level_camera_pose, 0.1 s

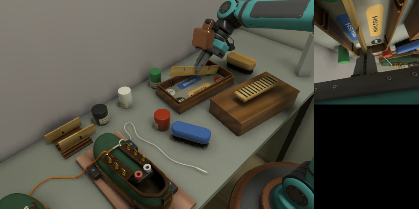R 127 532 789, -56 73 -40, 58 0 -81, 4. Camera 629, -3 67 74, 100 4 0
R532633447444573460558500419004

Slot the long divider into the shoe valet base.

R532634447445573460558500419000
